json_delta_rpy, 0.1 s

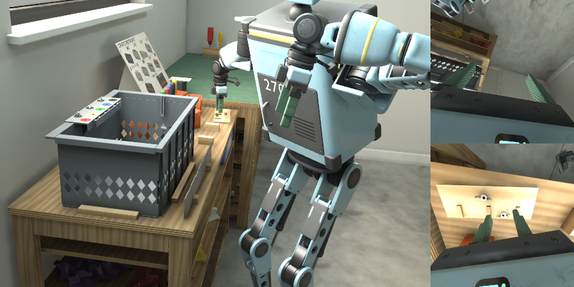R -208 -736 51, -1 1 -100, 41 91 0, 44. L 367 249 383, 16 -13 -98, 62 78 0, 110. Base. Camera 1143 991 703, -57 -74 -36, -80 60 5

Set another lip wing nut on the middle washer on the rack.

{"right": {"position": {"x": 1.4, "y": 0.0, "z": -5.5}, "rotation": {"roll": 0.0, "pitch": 0.0, "yaw": -0.3}}}
